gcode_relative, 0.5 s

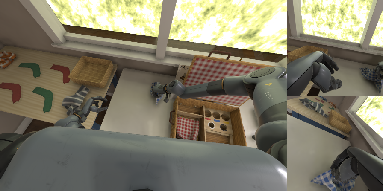R 487 -55 875, -5 -1 -100, 55 83 -4, 0, tips 18 45 121, 24 55 124, 6 50 122, -14 43 56. L 333 264 1003, 35 -64 -69, -92 -37 -12, 27, tips 16 -25 124, 25 -69 125, 6 -69 125, -13 -41 67. Base. Head 6 63. Camera 113 6 1600, 45 5 -89, 10 -99 0

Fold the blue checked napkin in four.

T1 G91 G1 X-2.5 Y22.5 Z69.0 A3.3 B1.2 C-12.9 S0.0
T1 M100 (thumb) 0.2 1.2 -0.7
T1 M100 (index) 0.0 -1.2 -0.6
T1 M100 (middle) 0.0 -1.0 -0.2
